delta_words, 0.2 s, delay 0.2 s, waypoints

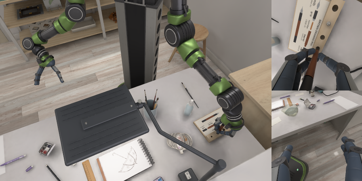R -527 828 701, 7 67 -74, -100 3 -7, 126, tips 0 -75 146, 12 74 147, -12 74 147. L 387 852 392, -8 99 9, 68 12 -72, 1, tips 0 11 144, 12 -12 147, -12 -1 144. Base. Camera 922, -2 80 60, 100 3 0

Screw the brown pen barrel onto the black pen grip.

R right 0 L right 5 up 5 ccw 40 open 9t500504499i500495499m500495500 B499500500
